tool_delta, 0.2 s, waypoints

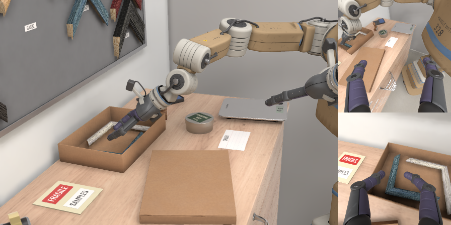R -163 519 1113, -78 61 12, 14 0 99, 43, tips 0 -30 146, 0 29 147. L 273 353 883, -17 56 81, 98 5 17, 126, tips 0 75 146, 0 -74 147. Camera 605, -1 39 92, 100 3 0

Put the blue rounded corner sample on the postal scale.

R500501500500500500501t500500499i500500500 L500500500500500500500
